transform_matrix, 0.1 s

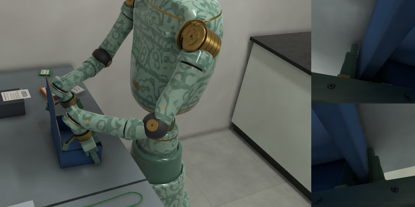R 347 -91 30, -40 3 -91, -8 -100 1, 15. L 357 134 21, -36 7 -93, -6 -100 -5, 19. Base. Camera 731 1132 945, -44 -73 -52, -88 45 12
right matrix: 0.911 -0.082 -0.403 0.347 -0.078 -0.997 0.026 -0.091 -0.404 0.008 -0.915 0.030; gripper: 0.015
left matrix: 0.930 -0.064 -0.361 0.357 -0.042 -0.997 0.068 0.134 -0.364 -0.048 -0.930 0.021; gripper: 0.019
base: 0.000 0.000 0.000

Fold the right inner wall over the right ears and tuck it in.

right matrix: 0.907 -0.085 -0.412 0.345 -0.082 -0.996 0.023 -0.093 -0.412 0.013 -0.911 0.028; gripper: 0.004
left matrix: 0.910 -0.071 -0.408 0.352 -0.042 -0.996 0.079 0.135 -0.412 -0.055 -0.910 0.012
